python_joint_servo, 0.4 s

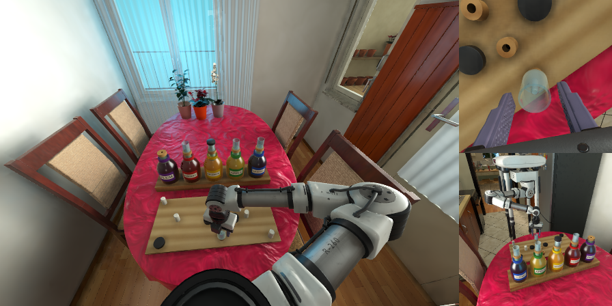R joints 76 96 -109 143 78 -74 100, 523 -38 844, 1 -1 -100, -53 -85 0, 51. Torso joints 668. Base. Head -11 40. Camera 253 -17 1469, 75 -15 -64, -20 -98 0
arm.servo_j([1.329, 1.683, -1.904, 2.499, 1.357, -1.286, 1.745])
arm.gripper.move(0.051)
torso.move(0.668)
base.move(0.000, 0.000, 0.000)
head.move(-0.199, 0.698)

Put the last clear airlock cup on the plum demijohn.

arm.servo_j([1.318, 1.653, -1.956, 2.482, 1.300, -1.275, 1.752])
arm.gripper.move(0.032)
